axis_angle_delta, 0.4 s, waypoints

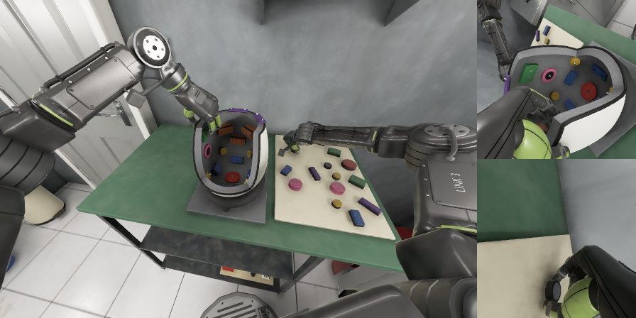R 613 -425 24, 10 -49 -87, 98 18 1, 14, tips 14 27 124, 15 67 125, 7 45 63, -10 43 56, -22 42 51. L 533 -21 248, 42 2 -91, 46 86 23, 26, tips 12 -20 123, 22 -61 125, 3 -61 125, -10 -43 56, -22 -41 51. Base. Camera 104 -20 509, 71 -18 -68, -24 -97 0

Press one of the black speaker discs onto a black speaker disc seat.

right position: 0.0 -0.1 0.0; rotation: 0.51 0.86 -0.05 0.2; gripper: 0.0; thumb: 0.3 2.1 -0.6; index: 0.3 -2.0 -0.6; middle: 0.0 0.0 0.1; ring: 0.0 0.0 0.0; little: 0.0 -0.1 0.0
left position: 0.1 -0.1 0.0; rotation: 0.41 0.90 0.12 0.1; gripper: 1.1; thumb: 0.8 -5.6 -3.1; index: -0.2 2.4 -1.1; middle: 0.2 2.1 -1.2; ring: 0.0 0.1 0.0; little: 0.1 0.1 0.1
base: 0.0 0.0 0.0
